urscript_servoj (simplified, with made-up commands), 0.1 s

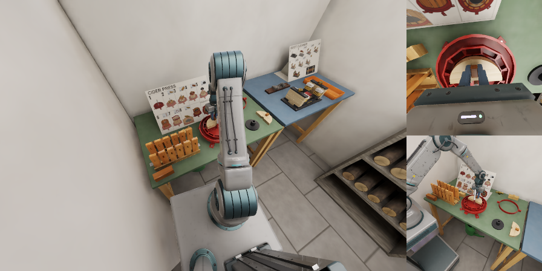R joints 12 43 -5 94 4 44 -27, 587 -148 104, -3 0 -100, 14 -99 0, 15. Torso joints 561. Base. Camera -5 127 764, 57 -19 -80, -32 -95 0
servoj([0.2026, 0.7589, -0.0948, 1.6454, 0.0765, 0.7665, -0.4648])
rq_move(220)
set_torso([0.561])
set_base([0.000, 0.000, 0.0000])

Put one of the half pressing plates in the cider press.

servoj([0.2038, 0.7886, -0.0919, 1.6427, 0.0780, 0.7404, -0.4645])
rq_move(255)
